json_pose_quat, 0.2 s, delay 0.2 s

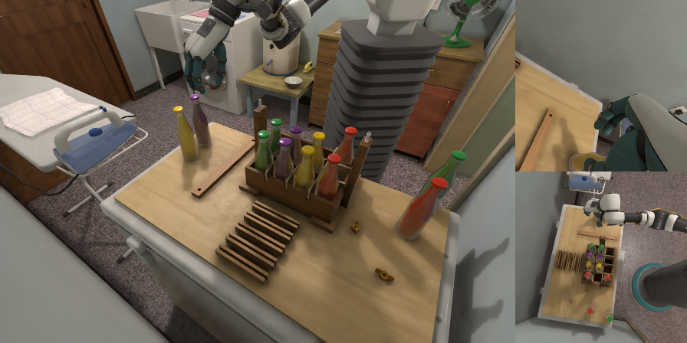R 460 -645 1152, -12 -9 -99, 67 -74 -1, 39, tips 15 19 124, 24 74 125, 6 74 125, -10 40 66, -21 39 60. Base. Camera 1052 -531 1425, -71 -1 -70, 2 100 -3
{"arm": {"position": [0.460, -0.645, 1.152], "rotation": [0.020, 0.930, 0.359, -0.071], "gripper": 0.039, "thumb": [0.015, 0.019, 0.124], "index": [0.024, 0.074, 0.125], "middle": [0.006, 0.074, 0.125], "ring": [-0.010, 0.040, 0.066], "little": [-0.021, 0.039, 0.060]}, "base": [0.000, 0.000, 0.000]}

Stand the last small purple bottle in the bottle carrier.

{"arm": {"position": [0.403, -0.698, 1.145], "rotation": [0.020, 0.972, 0.214, -0.098], "gripper": 0.040}}
